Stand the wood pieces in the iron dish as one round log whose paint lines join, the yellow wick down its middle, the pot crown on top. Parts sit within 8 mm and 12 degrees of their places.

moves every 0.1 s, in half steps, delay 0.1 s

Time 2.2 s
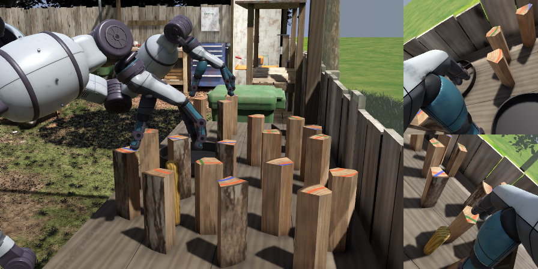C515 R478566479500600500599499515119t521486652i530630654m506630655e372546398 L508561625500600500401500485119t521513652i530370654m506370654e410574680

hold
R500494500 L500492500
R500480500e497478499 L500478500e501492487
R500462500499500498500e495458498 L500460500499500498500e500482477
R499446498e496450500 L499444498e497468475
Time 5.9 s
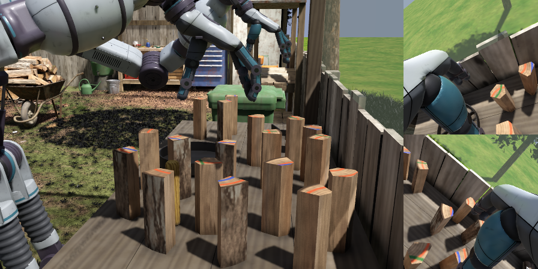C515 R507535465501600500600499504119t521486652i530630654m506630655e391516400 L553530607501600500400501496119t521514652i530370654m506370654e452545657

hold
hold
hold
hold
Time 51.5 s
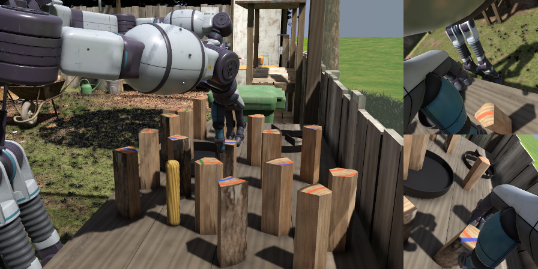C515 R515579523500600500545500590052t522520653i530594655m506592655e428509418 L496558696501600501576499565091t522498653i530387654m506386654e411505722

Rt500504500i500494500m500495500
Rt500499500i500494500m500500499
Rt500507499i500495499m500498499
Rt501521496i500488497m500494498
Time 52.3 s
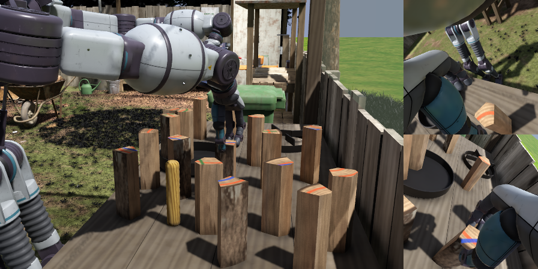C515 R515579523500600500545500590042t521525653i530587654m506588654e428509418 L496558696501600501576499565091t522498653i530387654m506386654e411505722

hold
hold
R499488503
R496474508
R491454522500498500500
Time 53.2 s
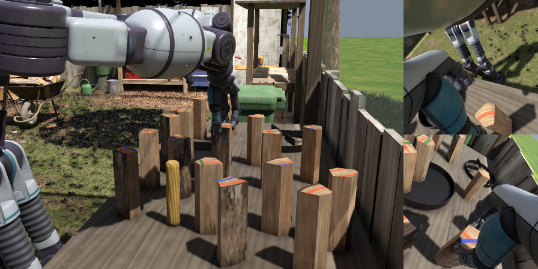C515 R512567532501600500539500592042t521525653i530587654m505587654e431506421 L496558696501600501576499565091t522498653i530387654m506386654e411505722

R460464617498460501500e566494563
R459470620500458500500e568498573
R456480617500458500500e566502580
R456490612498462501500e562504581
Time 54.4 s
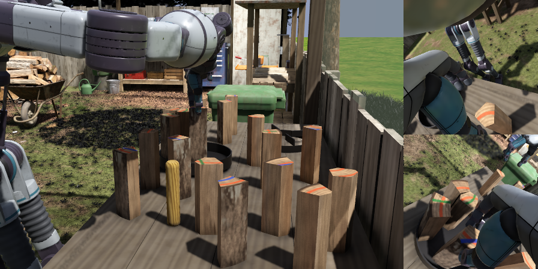C515 R493567582501600498484502599042t522525653i530587654m505587654e458509454 L496558696501600501576499565091t522498653i530387654m506386654e411505722

hold
R497502497
R493506494502498499500
R493508492
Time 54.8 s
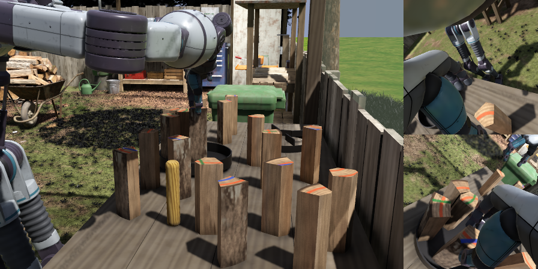C515 R493567582501600498484502599042t521525653i530587654m505587654e458509453 L496558697501600501576499565091t522498653i530387654m506386654e411505722

R490508491
R493508492
R496510495
R499514498
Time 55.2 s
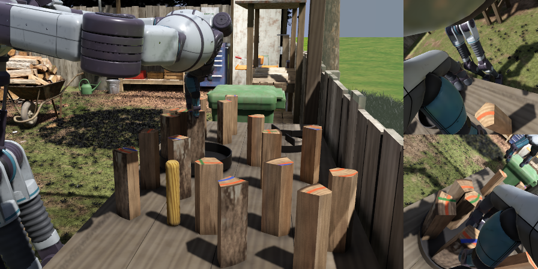C515 R491569580502600499483501599042t522525653i530587654m505587654e457511451 L496558696501600501576499565091t522498653i530387654m506386654e411505722

R500518500
R500520500
R500520500e501502502
R500514500
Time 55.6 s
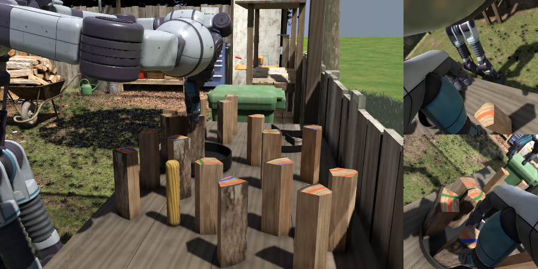C515 R491573580501600499483501599042t521525653i530587654m505587654e456513451 L496558696501600501576499565091t522498653i530387654m506386654e411505722

R500508500
hold
hold
hold
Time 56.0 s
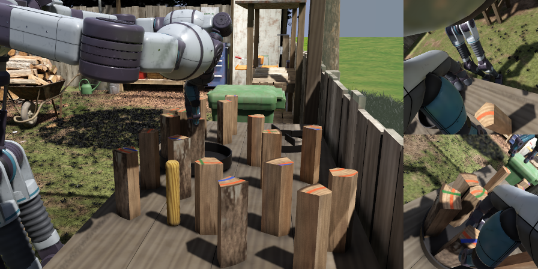C515 R491575580502600499483501599042t521525653i530587654m505587654e456513451 L496558696501600501576499565091t522498653i530387654m506386654e411505722

Rt497490500i500512500m500511500
Rt497485499i500511499m500511499
Rt497484499i500511499m500510499
R500502500t499491499i500505500m500504500
Rt500504501i500499501m500499501
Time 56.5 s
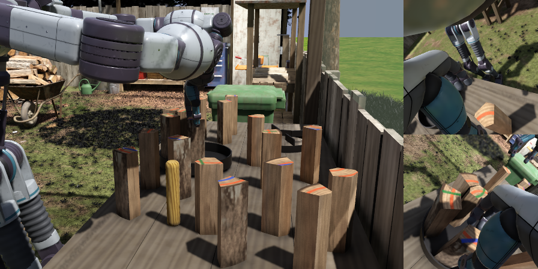C515 R491575580502600499483501599064t519513652i530597654m505597653e456513451 L496558696501600501576499565091t522498653i530387654m506386654e411505722

Rt501509501i499496501m500497501
hold
Rt500505500m500498500
hold
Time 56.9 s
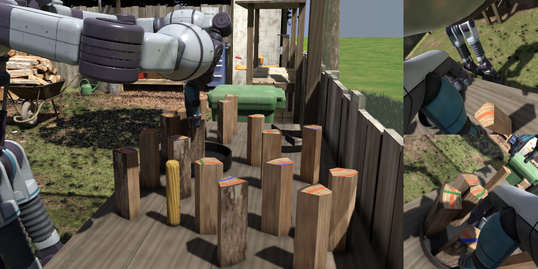C515 R491576580502600499483501599057t519518653i530595655m505596654e456513451 L496558696501600501576499565091t522498653i530387654m506386654e411505722

Rt500501500
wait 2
R500484500t502497500i500505500m500504500
R500466496500502500500t502493500i500508500m500508500
R504442483499506498500t502490500i500511500m500511500
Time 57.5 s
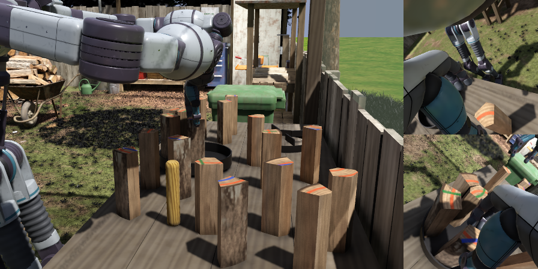C515 R491574580502600499483501599056t520519653i530596655m505596654e456513451 L496558696501600501576499565091t522498653i530387654m506386654e411505722

R506428466500512500500t501490500i500510500m500511500
R509434439500522500500t500493500e466458442
R514458412500536500500e447464421
R517478396502552499500e430474409
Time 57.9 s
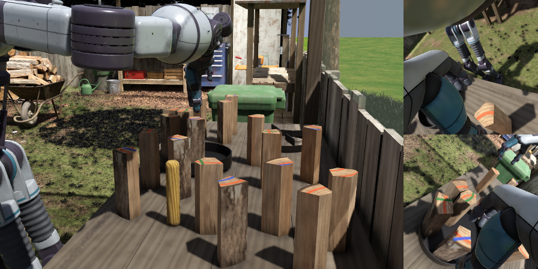C515 R493561573502600498493502600080t521508653i530608655m505609654e452506444 L496558697501600500576499565091t522498653i530387654m506386654e411505722

R517496391503564501500e421482408
R519498395502570499500
R516498400500570500500
R516500405500570500500
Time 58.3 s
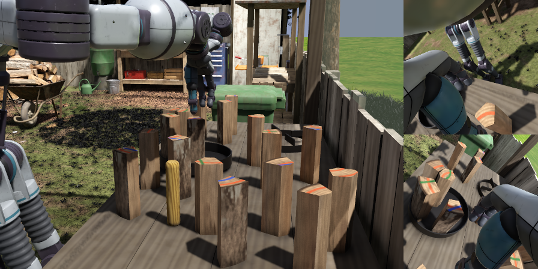C515 R497558550502600499537500593082t521507653i530609655m505610654e436501425 L496558696501600501576499565091t522498653i530387654m506386654e411505722

R518500404500570500500
R517500402499570498500
R517500402499570498500e446494463
R519500401500570500500e455492470
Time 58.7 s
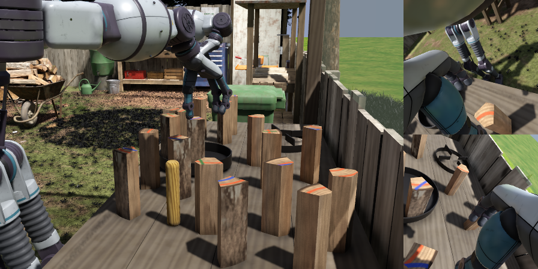C515 R500558529501600499579500562082t521507653i530609655m505610654e421500413 L496558696501600500576499565091t522498653i530387654m506386654e411505722

R519498401500570500500e461496476
R517500402500572500500e470500483
R518500404497572499500e479498489
R518500404498570501500
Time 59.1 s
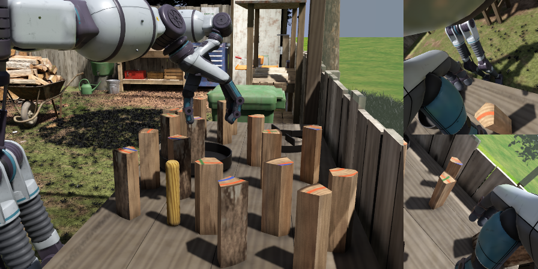C515 R504558507501600501599499513082t521507653i530609655m505610654e412499407 L496558696501600501576499565091t522498653i530387654m506386654e411505722

R519500401498570501500
R518502399496570501500
R518502399496570501500
R521500390498566501500e499494498
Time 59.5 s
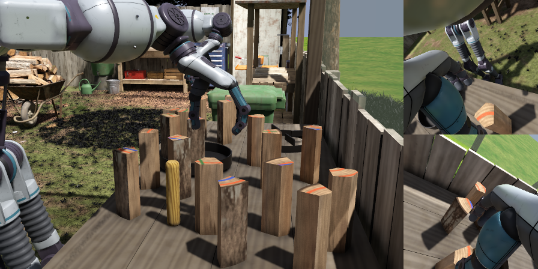C515 R508558486501600501592499461082t521507653i530609655m505610654e409500406 L496558696501600501576499565091t522498653i530387654m506386654e411505722

R522500381498560501500e492492495
R520500382499542503500e482496492
R519498395498524501500e477496489
R513502425496512501500
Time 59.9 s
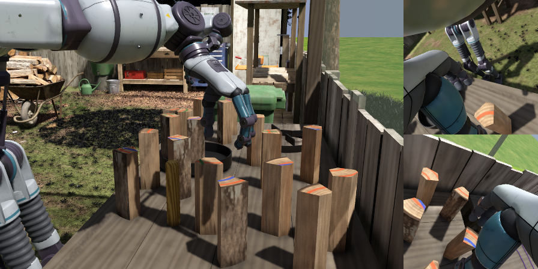C515 R513558462501600501568500427082t521507653i530609655m505610654e406499404 L496558697501600501576499565091t522498653i530387654m506386654e411505722

R507502455
R506496481
hold
hold
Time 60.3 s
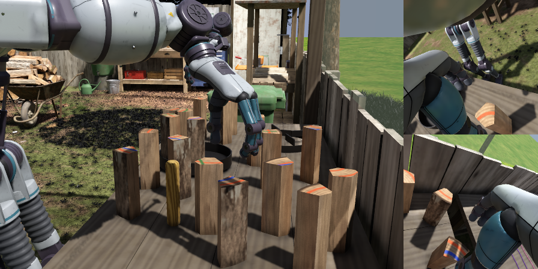C515 R515558450501600500564500423082t521507653i530609655m505610654e403498402 L496558696501600501576499565091t522498653i530387654m506386654e411505722

R500500500500500500500
R500502500t500503500i500499500m500498500
R500514500t500506500i500495500m500495500
R500530500t500506500
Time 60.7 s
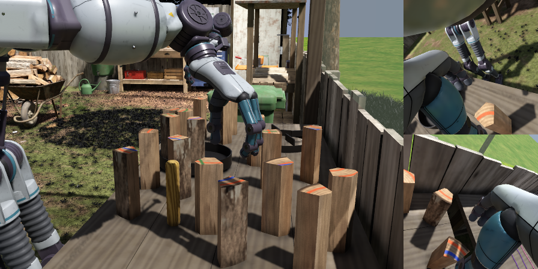C515 R515558450501600500564500423082t521507653i530609655m505610654e403499402 L496558696501600501576499565091t522498653i530387654m506386654e411505722

R500548500t500505500i500495500m500495500
R503562501t500504500i500495500m500495500
R502568499t500504500i500495500m500495500
R502564499t500504500i500495500m500495500
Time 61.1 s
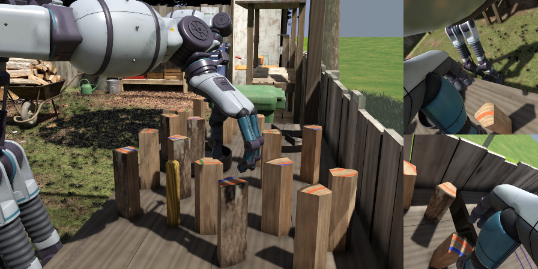C515 R515567450500600500564500423068t521514653i530602655m505603654e403501403 L496558696501600501576499565091t522498653i530387654m506386654e411505722

R500550500t500504500i500495500m500495500e503506503
R498532501t500504500i500495500m500495500
R498514501t500504500i500495500m500495500
R498510501t500504500i500495500m500495500
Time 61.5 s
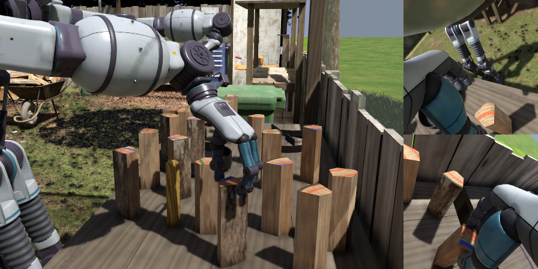C515 R515578450500600500564500423059t521518653i529597655m505597654e404503404 L496558696501600501576499565091t522498653i530387654m506386654e411505722

Rt500504500i500495500m500495500
Rt500504500i500495500m500495500
Rt500504500i500495500m500495500
Rt500504500i501500500m500495500
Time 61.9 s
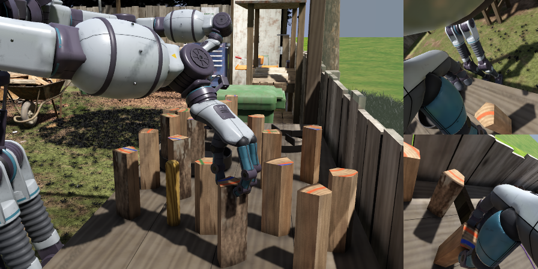C515 R515579450500600500564500423046t521523653i529590655m506590654e404504404 L496558696501600501576499565091t522498653i530387654m506386654e411505722

Rt500499500i500501500m500495500
Rt500505499i500495499m500499499
Rt501519496i500486497m500495498
Rt502532492i500479495m501492497
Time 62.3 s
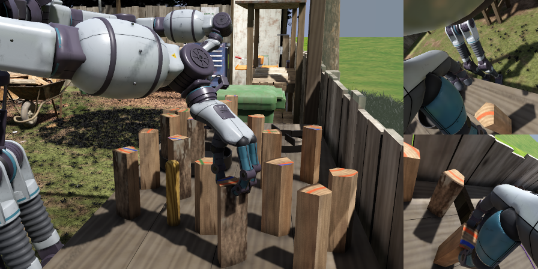C515 R515579450500600500564500423043t522524653i530589655m506586654e404504404 L496558696501600501576499565091t522498653i530387654m506386654e411505722

Rt503535490i499477494m501489497
R500498500i499476493m501488496
Rt504534490
hold
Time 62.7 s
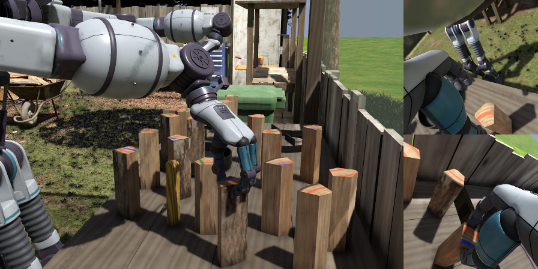C515 R515579450500600500564500423039t521527653i530588655m506586654e404504404 L496558696501600501576499565091t522498653i530387654m506386654e411505722

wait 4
R500496500
hold
hold
hold
R500486500
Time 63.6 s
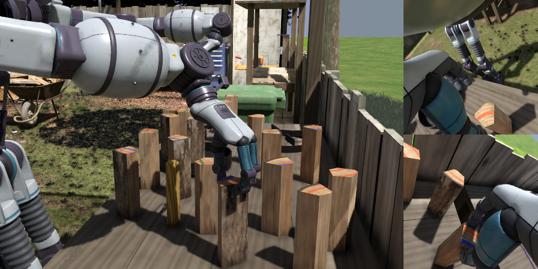C515 R515579450500600500564500423039t521527653i530588655m506586654e404504404 L496558696501600501576499565091t522498653i530387654m506386654e411505722

R500470500
R500442500
R498414501
R499388503500498500500
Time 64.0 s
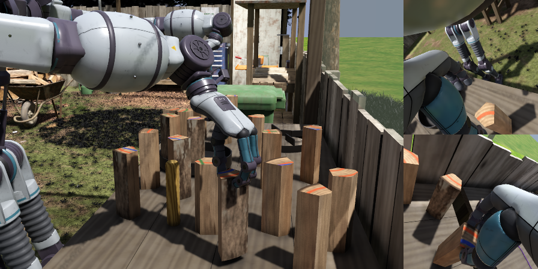C515 R515573450500600500564500423039t521527653i530588655m506586654e404502403 L496558696501600501576499565091t522498653i530387654m506386654e411505722

R500376504500496500500e497466497
R500370513500494500500e502462499
R499370526501492502500e512466504
R498386548499490503500e526472512
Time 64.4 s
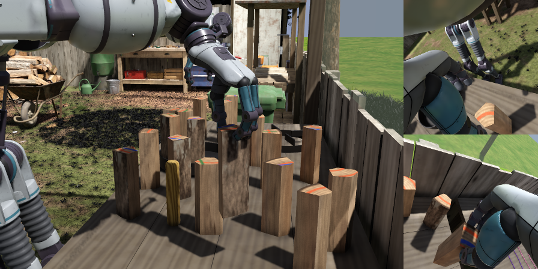C515 R515547451501600500566499425039t521527653i530588655m506586654e402496402 L496558696501600501576499565091t522498653i530387654m506386654e411505722

R499408571499490503500e541476519
R500432598500490500500e555480528
R501458617500488500500e567486537
R501476630500488500500e574488543
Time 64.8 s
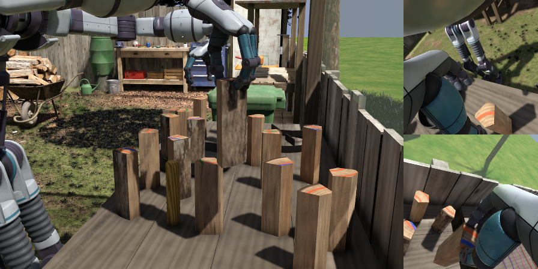C515 R514527465501600500571499430039t521527653i530588655m506586654e410491406 L496558696501600501576499565091t522498653i530387654m506386654e411505722

R500494632501488502500e579490552
R498502633499488503500e581494557
R498500633500488500500e581494562
R499502635500488500500e581496568
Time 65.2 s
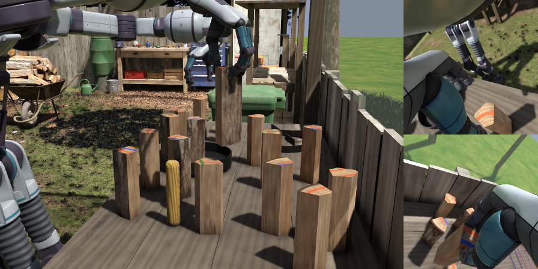C515 R514524493501600499577499437039t521527653i530588655m506586654e427489417 L496558696501600501576499565091t522498653i530387654m506386654e411505722

R498504633500488500500e579496575
R499498635500488500500e574470577
R496504634501488502500t505534490e569456581
R496504634503488501500e562446588
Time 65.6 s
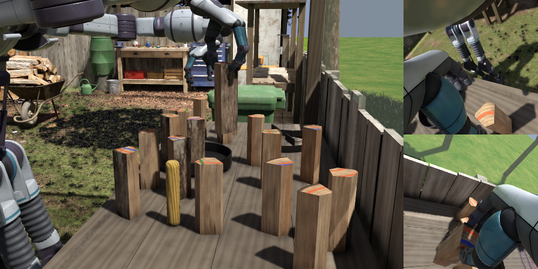C515 R514525522501600499583499444039t521527653i530588655m506586654e444486433 L496558696501600501576499565091t522498653i530387654m506386654e411505722

R498504633502488499500e559460591
R498510633500488500500e560486597
R498524631500488500500e557504601
R501528628502488499500e550508601
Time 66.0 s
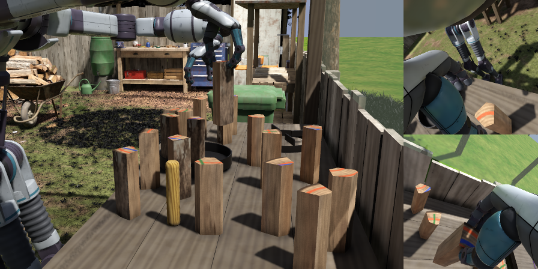C515 R513527547501600499587499450039t522527653i530588655m506586654e458478453 L496558696501600501576499565091t522498653i530387654m506386654e411505722

R499536624502488499500e545514598
R497556618502488499500e541528598
R498568610502490499500e532536593
R498586592500494500500e526544580
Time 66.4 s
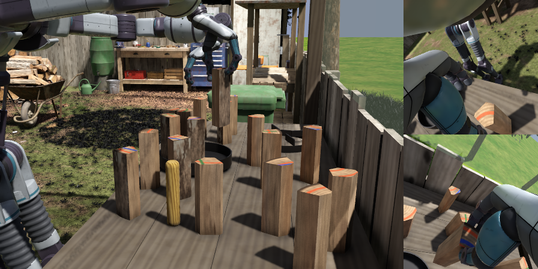C515 R513536578500600499591500459039t522527653i530588655m506586654e468481475 L496558696501600501576499565091t522498653i530387654m506386654e411505722

R499600571502496499500e518554566
R500602545502496499500e512556543
R502586523e506548523
R500562506e502536510
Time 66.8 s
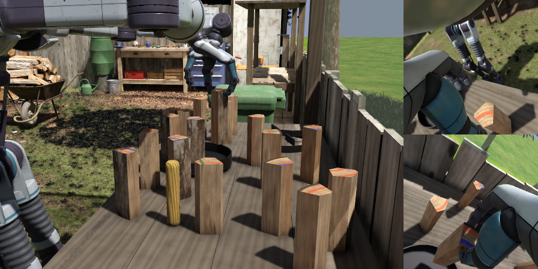C515 R513556595500600499593500463039t522527653i530588655m506586654e473492490 L496558697501600501576499565091t522498653i530387654m506386654e411505722

R498540501e499524503
R499514498e497508499
R499504498
hold
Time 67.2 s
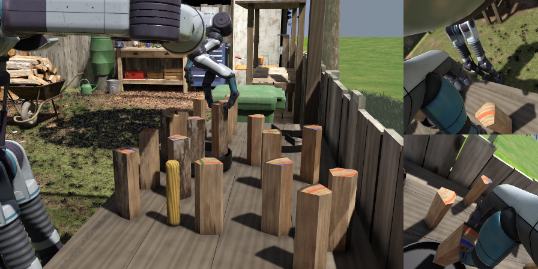C515 R513566596500600500593500463039t522527653i530588655m506586654e473497492 L496558696501600501576499565091t522498653i530387654m506386654e411505722

hold
hold
hold
R501500497500498500500
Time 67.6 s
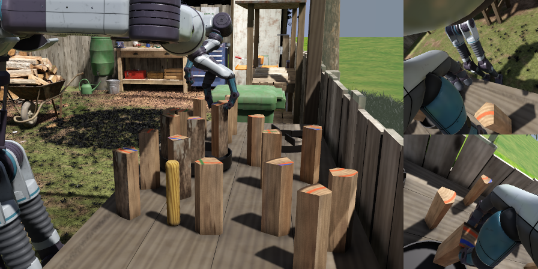C515 R513566596500600500593500463039t522527653i530588655m506586654e473497492 L496558696501600501576499565091t522498653i530387654m506386654e411505722

R502504495
R504508492
R507510489
R507508489
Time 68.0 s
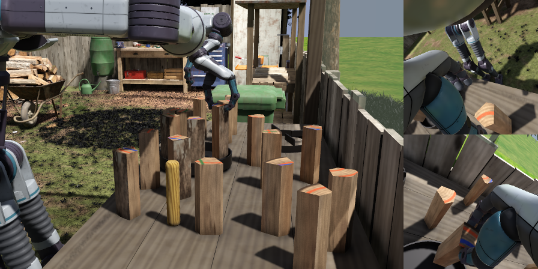C515 R513567595500600500593500464039t522527653i530588655m506586654e472498491 L496558696501600501576499565091t522498653i530387654m506386654e411505722

R503508490
R500512496
R499518498
R500520500t503534490m500489497
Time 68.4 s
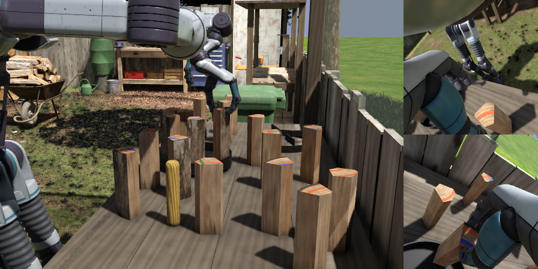C515 R514570593500600500593500464039t522527653i530588655m506586654e472500489 L496558696501600501576499565091t522498653i530387654m506386654e411505722

R500518500
R500514500
R500508500e501498504
R500502500
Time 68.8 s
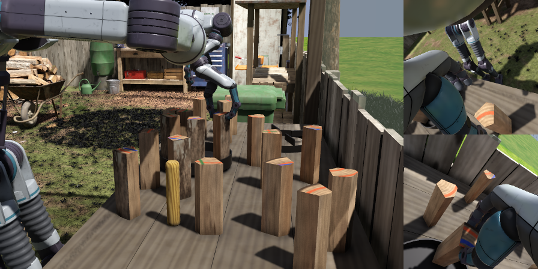C515 R514574593500600500593500464039t522527653i530588655m506586654e472502489 L496558696501600501576499565091t522498653i530387654m506386654e411505722

hold
hold
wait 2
R500500500
hold
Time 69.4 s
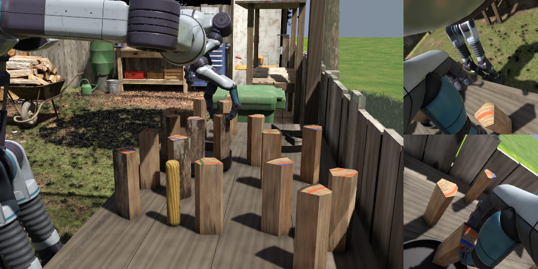C515 R514575593500600500593500464039t522527653i530588655m506586654e472502490 L496558696501600501576499565091t522498653i530387654m506386654e411505722

hold
hold
R500494500498498501500
R500492500t502534490
R500494500498500501500
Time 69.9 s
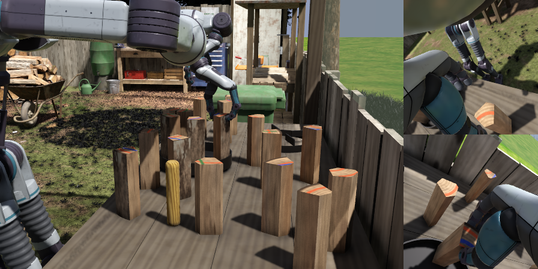C515 R514575593500600500593500464039t522527653i530588655m506586654e472502490 L496558696501600501576499565091t522498653i530387654m506386654e411505722

hold
R499502503
R501504502
hold
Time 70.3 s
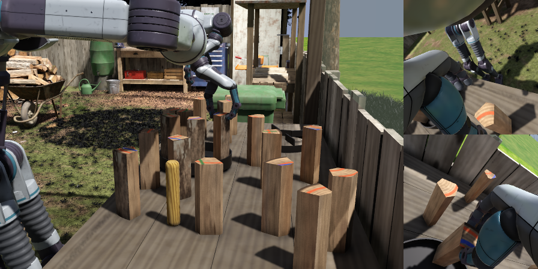C515 R514575593499600499593500464039t522527653i530588655m506586654e472501490 L496558696501600501576499565091t522498653i530387654m506386654e411505722

hold
hold
Rt496491500i500510500m500510500
Rt495485499i500512500m500511500
Rt495483499i500512499m500511499
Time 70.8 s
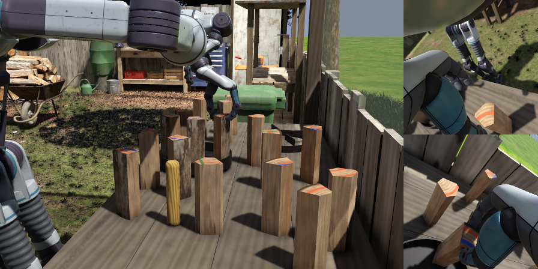C515 R514575593499600499593500464040t521527653i530588655m506586654e472502490 L496558696501600501576499565091t522498653i530387654m506386654e411505722

R497502499t498491500i500505500m500504500
Rt500503500i500498500m500498500
R500502500t501508501i500495501m500496501
Ri500496500
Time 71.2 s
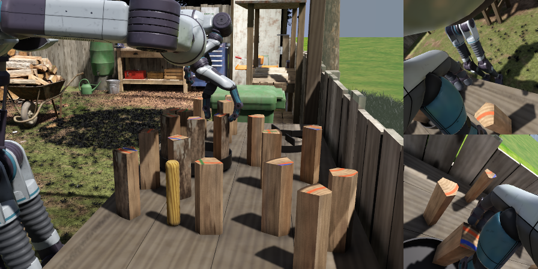C515 R514575593499600499593500464064t517513653i530599654m506596654e472502490 L496558696501600501576499565091t522498653i530387654m506386654e411505722

Rt500504500
hold
hold
hold
R500488500t504497500i500504500m500505499
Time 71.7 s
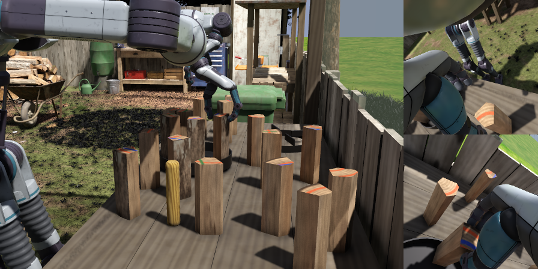C515 R514575593499600499593500464053t517520653i530595654m506593655e472502490 L496558696501600501576499565091t522498653i530387654m506386654e411505722

R500472500t504494500i500507500m500509499
R500446500t503491500i500510500m500511500
R500424500501500497500t501489500i500511500m500511500e499456492
R500414500t500489500i500511500m500511500e499448492
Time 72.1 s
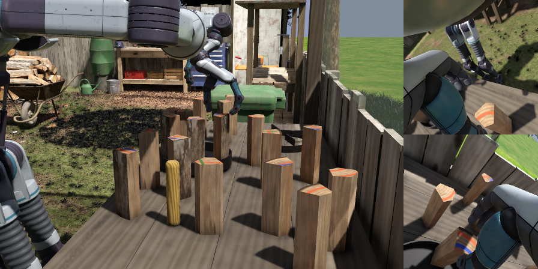C515 R514567593500600499593500464070t521513653i530603654m506604654e472499490 L496558696501600501576499565091t522498653i530387654m506386654e411505722

R499418498502498499500t500491500i500508500m500508500e499454492
R499442498m500505500
R502462499
R501482502
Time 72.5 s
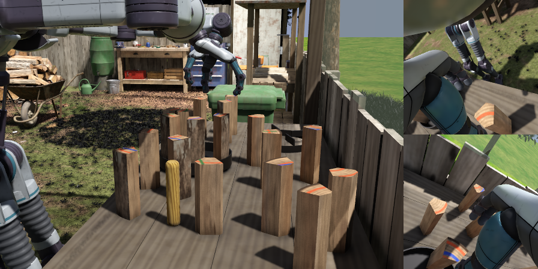C515 R514552593501600500594499465090t521503653i530613655m506613654e472490488 L496558696501600501576499565091t522498653i530387654m506386654e411505722

hold
hold
hold
hold
hold
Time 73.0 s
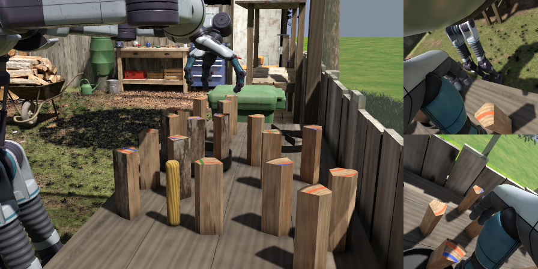C515 R514551593501600500594499465090t521502653i530613655m506614654e472489488 L496558696501600501576499565091t522498653i530387654m506386654e411505722

R499502498501498502500
R497504497501496504500
R496506495502496506500e497520486
R495508493505494509500e496532482
R495510491506492511500e495536474
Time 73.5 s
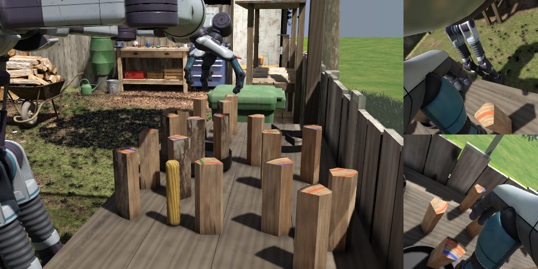C515 R513551593498600501595502467090t521502653i530613655m506614654e472491486 L496558696501600501576499565091t522498653i530387654m506386654e411505722

R493508488506490511500e493538470
R491510486509488512500e490544467
R491510482509488512500e485548461
R494512477509486512500e482552458
